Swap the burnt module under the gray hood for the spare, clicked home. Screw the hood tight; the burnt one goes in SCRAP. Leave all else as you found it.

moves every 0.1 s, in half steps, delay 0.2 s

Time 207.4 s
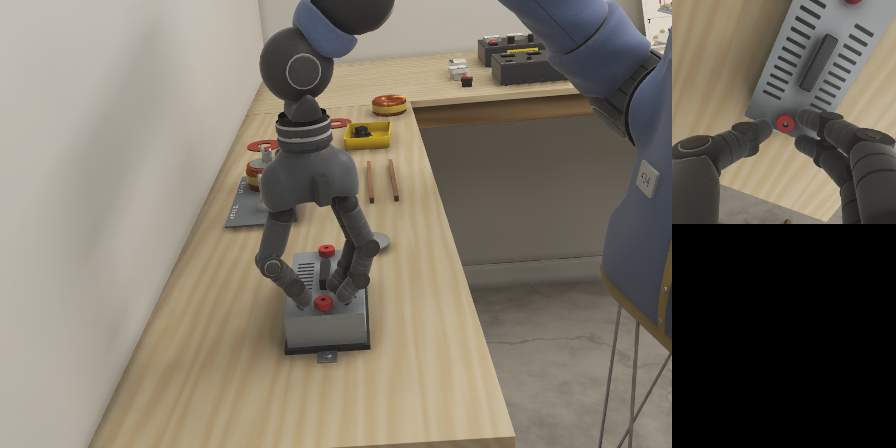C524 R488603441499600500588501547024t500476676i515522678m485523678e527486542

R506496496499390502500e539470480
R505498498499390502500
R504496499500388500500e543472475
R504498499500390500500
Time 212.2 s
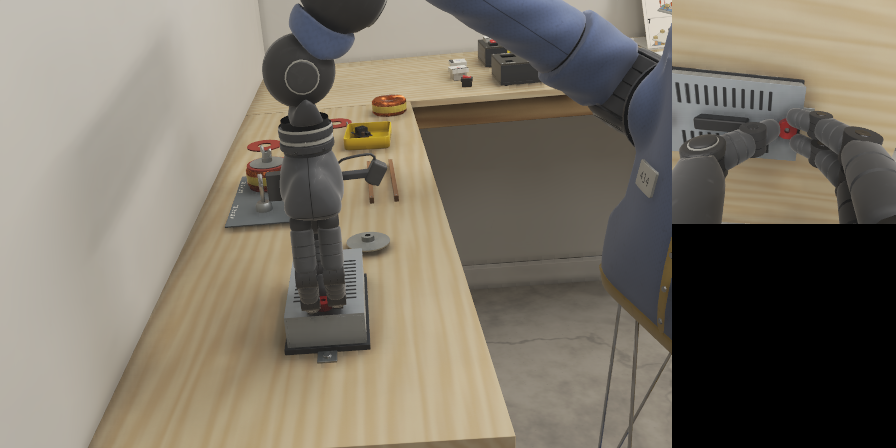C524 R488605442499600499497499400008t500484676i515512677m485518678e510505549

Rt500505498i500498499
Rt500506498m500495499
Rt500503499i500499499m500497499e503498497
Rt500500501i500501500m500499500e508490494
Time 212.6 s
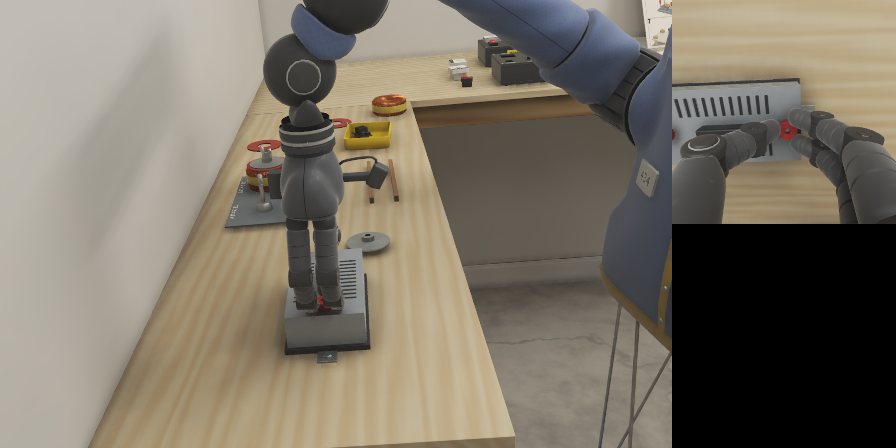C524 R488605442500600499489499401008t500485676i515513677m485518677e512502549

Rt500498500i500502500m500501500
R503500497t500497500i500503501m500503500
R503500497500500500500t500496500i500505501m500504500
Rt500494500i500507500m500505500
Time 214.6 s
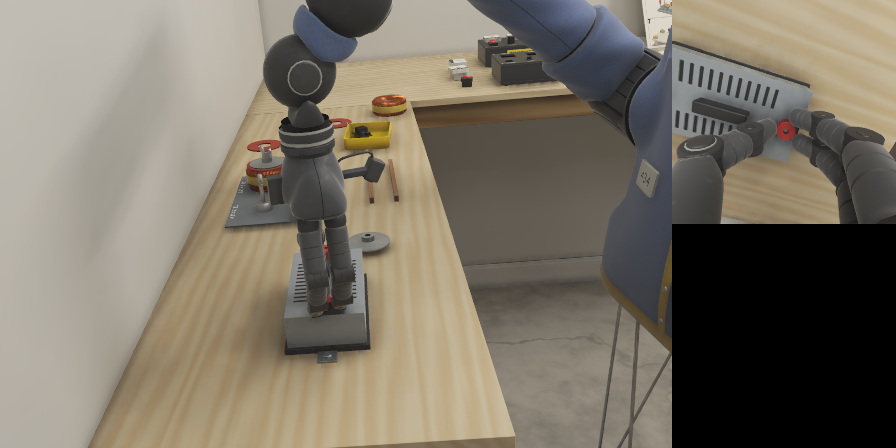C524 R488605442499600499523499403013t500481677i515515678m485519678e517495547

Ri500498500m500499500
Rt500508497i500494497m500493497
Rt500520492i500486493m500484494
R503508499500512500500t500530485i500478489m500477490e495506496
R503506499500540500500t500530484i500476488m500476489e489514500
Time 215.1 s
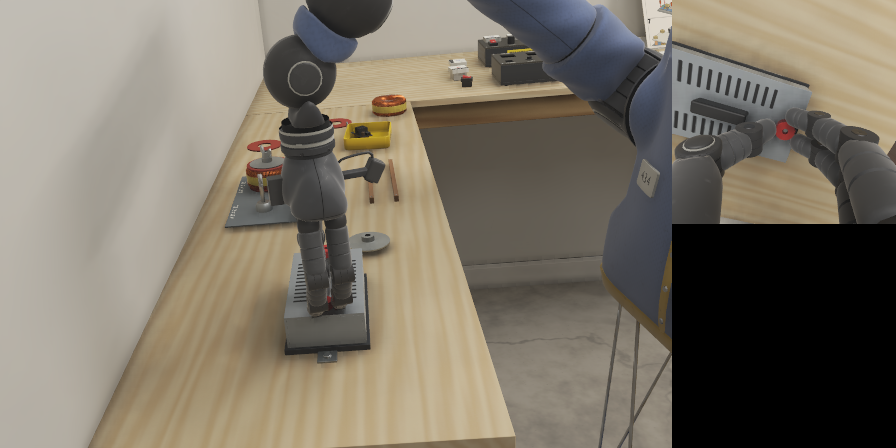C524 R488605442499600499523499403012t500480676i515511678m485518678e517495547

R505506498500568500500m500476489
R505506498501588498500i500482491m500475489
R508504494501600498500t500526486m500475489e470536502
R509504493501606498500e473532499
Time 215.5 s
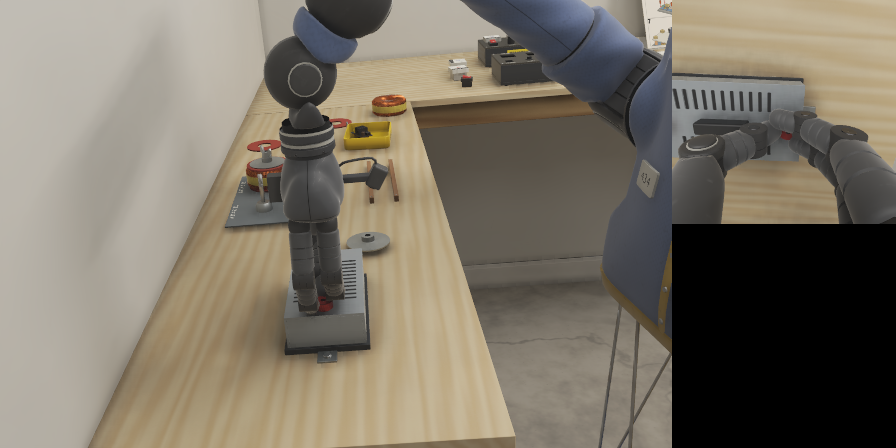C524 R488606443499600499490499401000t500486674i515493670m485516677e516497548

R512504491500604500500t500526486i500494497m500477490e482524498
R511502487500590500500t500525486e498504493
R506500483500570500500t500524487i500494498m500492497e501502492
R503500484500540500500i500494497e496504494
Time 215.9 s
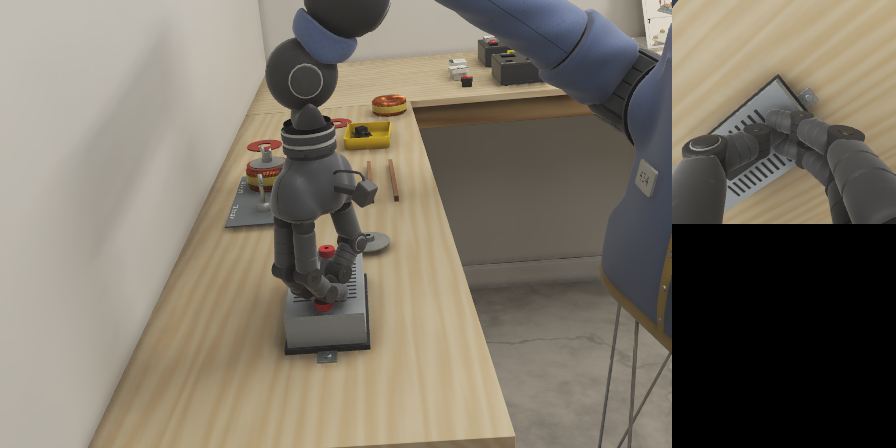C524 R489606444499600499426499432000t500491672i515491669m485499670e511502550

R497502490t500523488i500493497m500494498
Rt500522489i500494497m500496499
hold
Rt500489504i500524508m500522508
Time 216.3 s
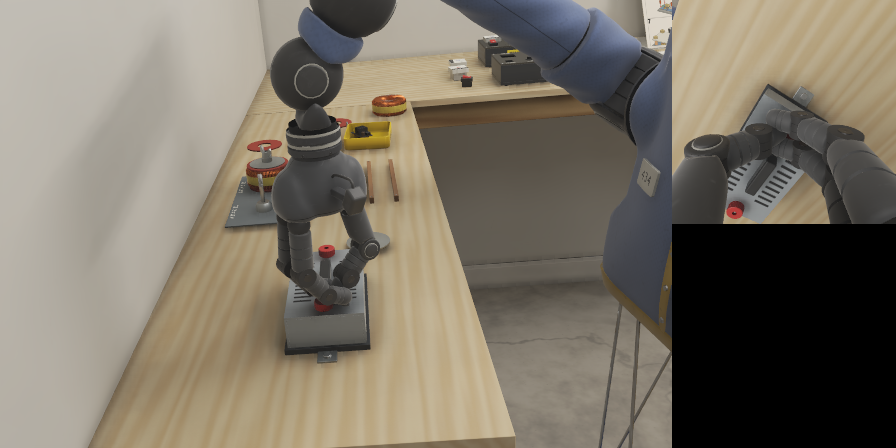C524 R490606443500600500412500452000t500492672i515491670m485495670e512502548

Rt500484504i500531508m500525508
Rm500525508
Ri500525508m500525508
Rt500491502i500525508m500528509
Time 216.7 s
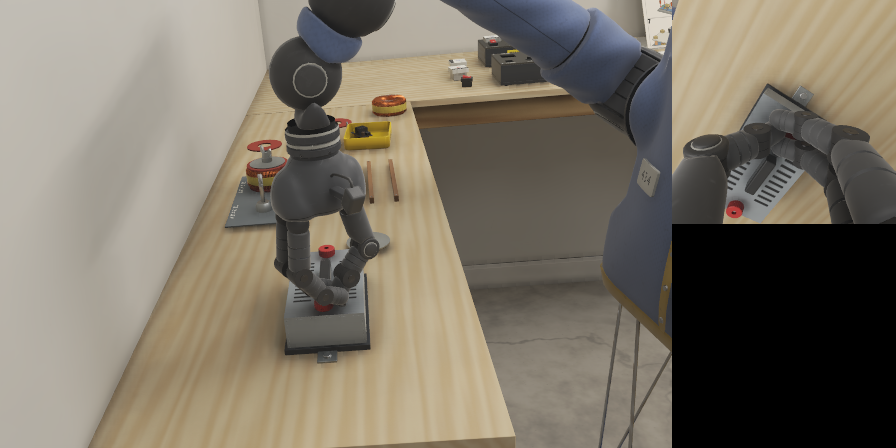C524 R490606443500600500412500452000t500490673i515495669m485497670e512502548

Rt500492502i500528509m500532510
Rt500492502i500532509m500537510
Rt500493502i500535510m500541511
Rt500494502i500538510m500544511
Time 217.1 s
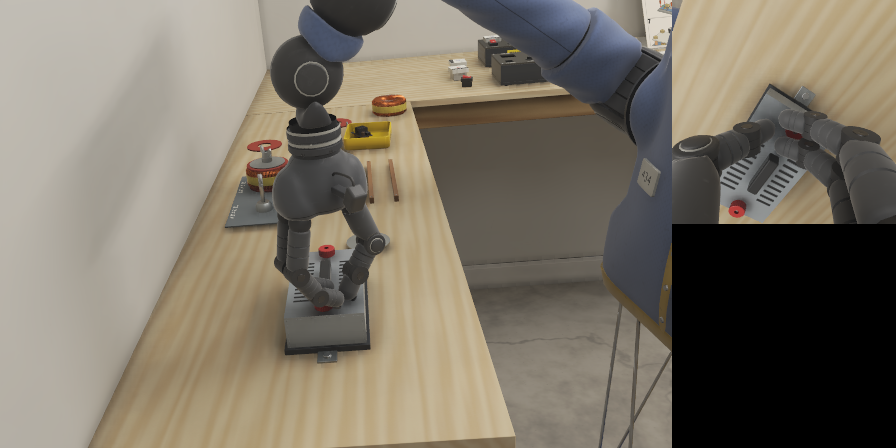C524 R491605443500600500412500452002t500478676i515504671m485501670e512502548

Ri500540510m500548511
R488506487499492502500i500543510m500551510
R485502488497466501500i500546510m500555510
R483498488497438503500t500499501i500548509m500558509
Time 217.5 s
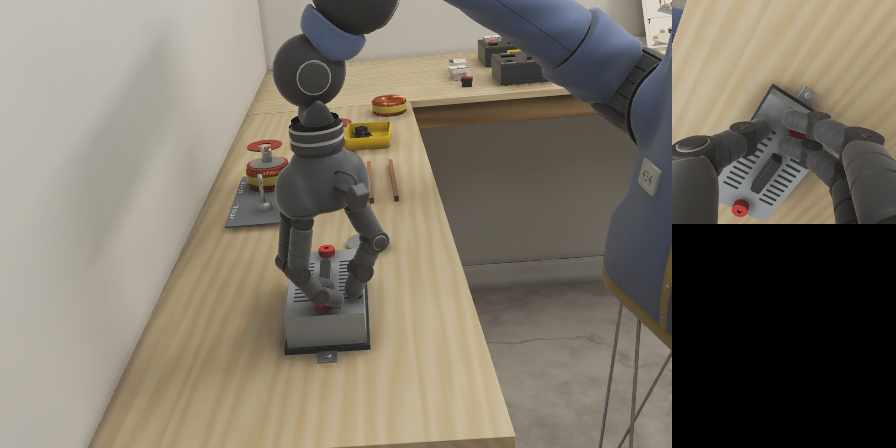C524 R491605443501600500412500452010t500474677i515508672m485505671e512502548

R481494487497414503500t500501500i500550509m500562508e524472493
R480494485497400503500t500503499i500549508m500563508e532464488
R482494479497396503500t500504499i500528503m500565508e531466485
R501504485499396502500t500506499i500507497m500516503e526472486
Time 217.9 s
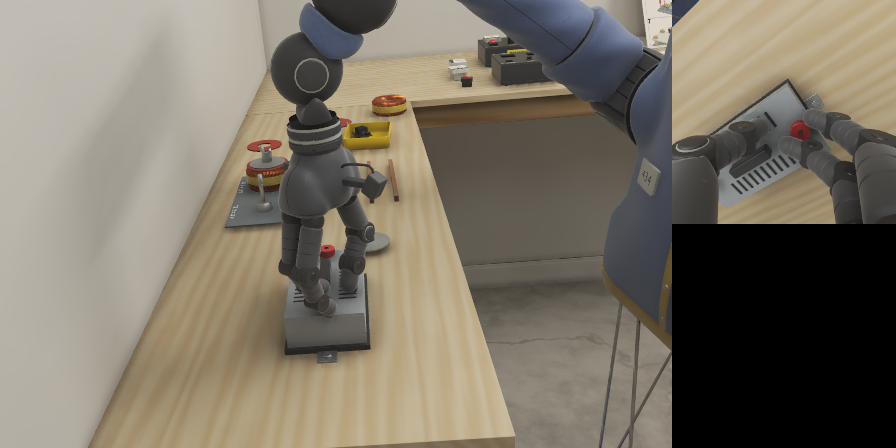C524 R490605445501600500444500417030t500473678i515542681m485509673e514499549

R504498501499408504500t500506500i500512496m500514496
R504498508499426502500t500501500i500507497m500508497
R501500503499456502500t500499500i500501498m500507497
R499500497500484500500i500497500m500500499
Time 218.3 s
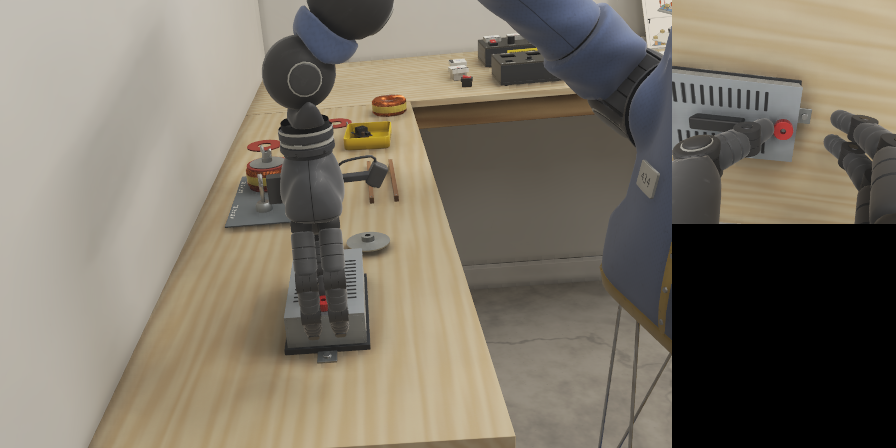C524 R488605441500600500504500400058t500478677i515560680m485557681e520492546

Ri500496500m500497499
Rt500499500i500495500m500496500
Rm500496500
R503502499i500496500m500495500
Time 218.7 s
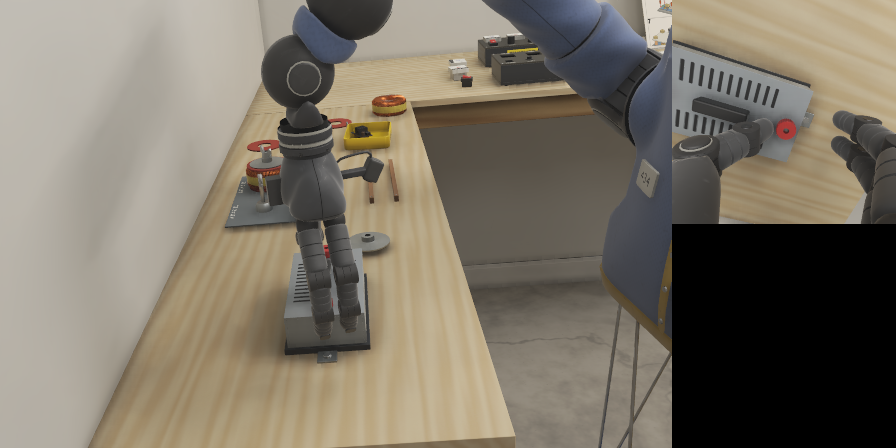C524 R488605442500600500524500403063t500477677i515561678m485564678e522491545

R503506499i500495500m500496500
Ri500495500m500496500
R503506497i500495500m500495500
Ri500495500
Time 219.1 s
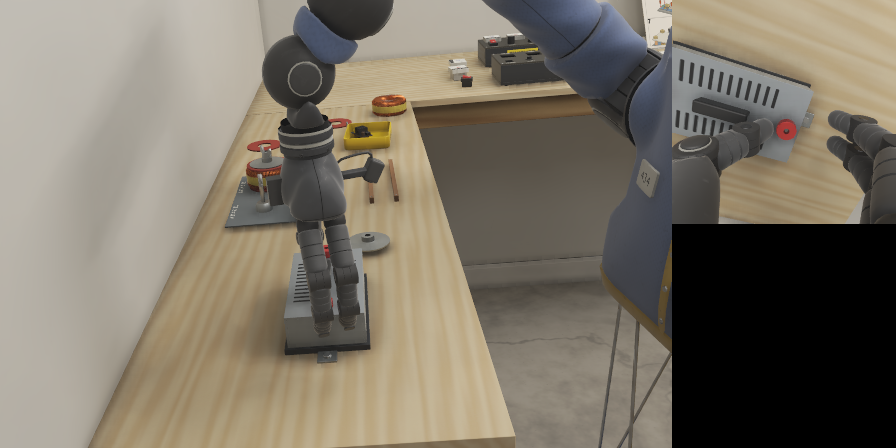C524 R488605442500600500523500403058t500477676i515555678m485559678e522491545

Ri500495500m500495500
R504506499498518499500i500495500m500495500
R504506499498546499500i500495500m500495500e480520510
R504506499498574499500i500495500m500495500
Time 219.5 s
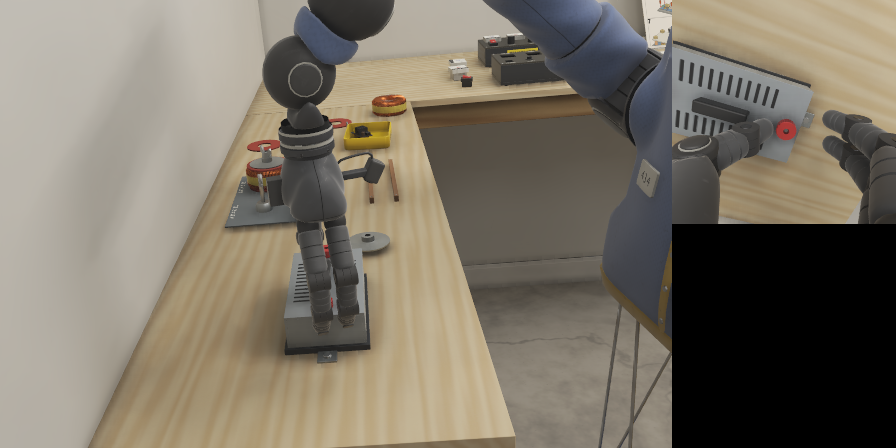C524 R488605442499600500522500402052t500477676i515550678m485554678e522491545

R508506496500592500500t500498501i500495500m500495500e469534510
R508506496500602500500i500495500m500495500
R508506496498606499500i500495500m500495500e465540509
R507506498498598499500i500495500m500495500
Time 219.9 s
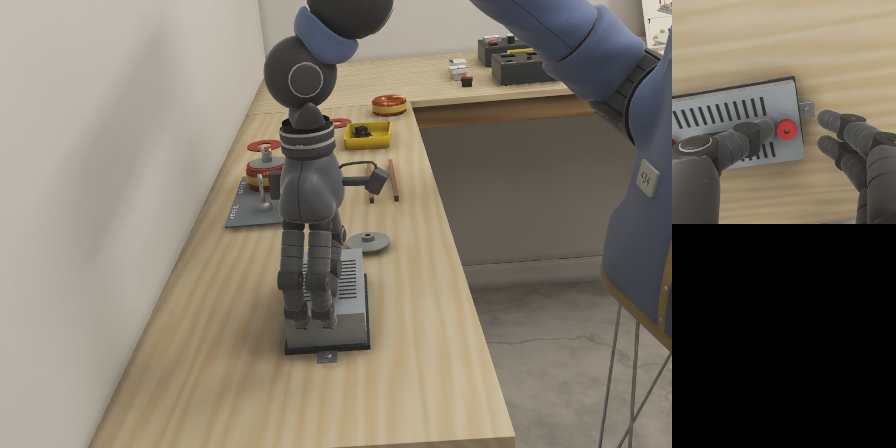C524 R488605442499600500477500403046t500478675i515545678m485549678e518495547

R507506498500586500500i500495500m500495500
R506506496500564500500i500495500m500499500e480526502
R501506503500534500500i500495500m500500499
Ri500495500m500500499
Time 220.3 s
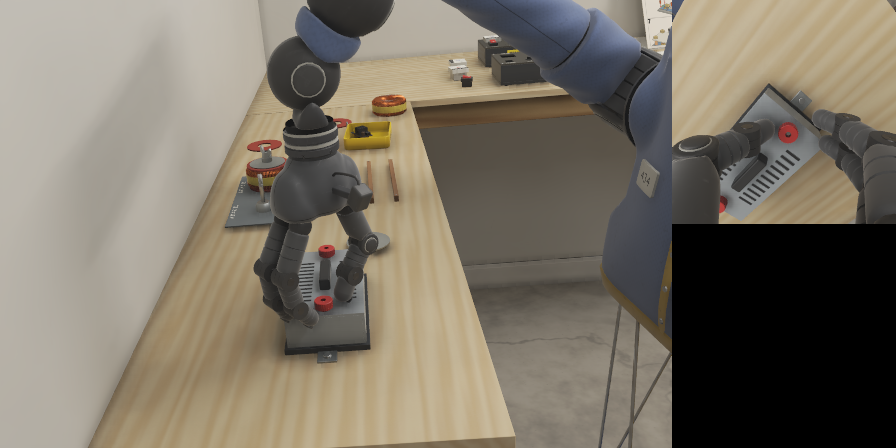C524 R490605441500600499417499444044t500478675i515539678m485551679e512501548

Ri500494499m500500499
Ri500494500m500500499
Ri500489500
Rt500507498i500494499m500492500
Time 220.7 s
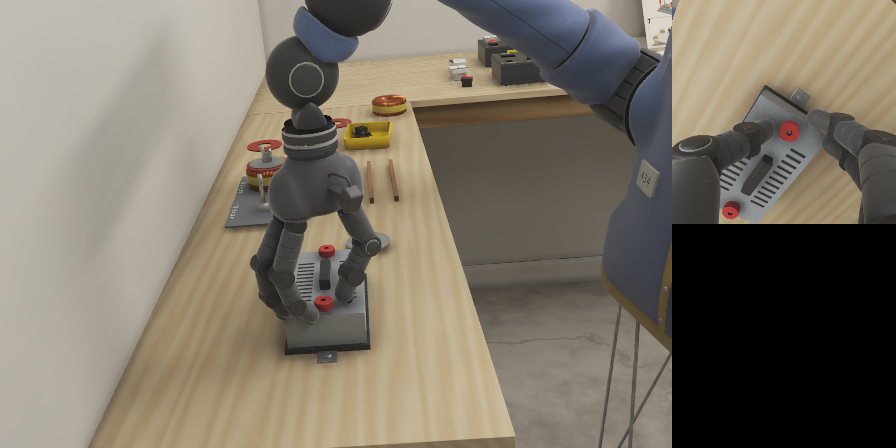C524 R489605442500600499413500451042t500479675i515532678m485554678e511502549

R501504498501490503500t500515494i500490496m500484499
R500500500499462502500t500516494i500492496m500483499
R502492501500432500500t500508497i500496498m500486500e515480499
R500488500500410500500t500508498i500498500m500486499e523470495
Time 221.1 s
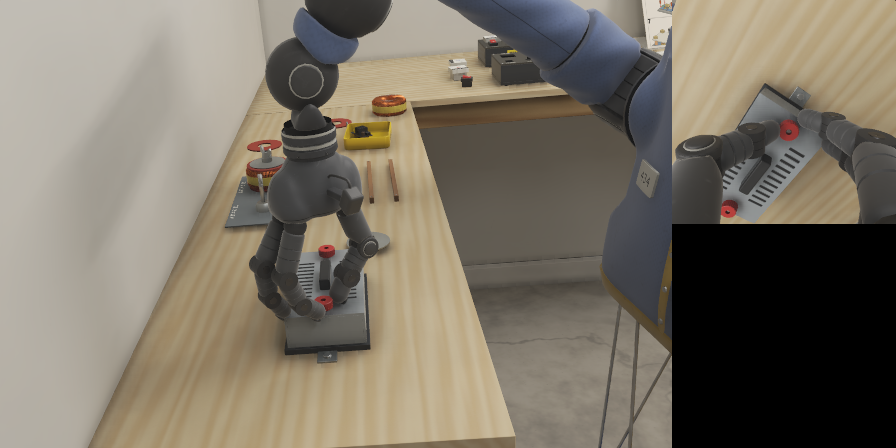C524 R489606442499600499415499447030t500485673i515522676m485553677e512502548

R498488499500400500500i500500501m500492499e529466491
R498496499500396500500t500505500m500498500e527470490
R499504497500402500500t500500502i500501502m500501501
R497504497499412502500t500500502i500500501m500500501
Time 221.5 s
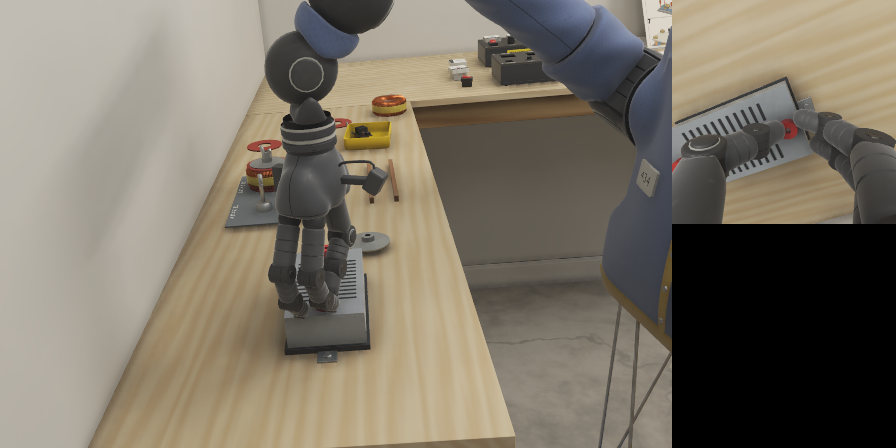C524 R489604442500600499457499410017t500490672i515519675m485540677e516496548

R497506497499430502500t500502500i500498500m500498500e515486493
R499508497500462500500t500504500i500497500m500497500
Rt500505499i500496499m500496499
hold
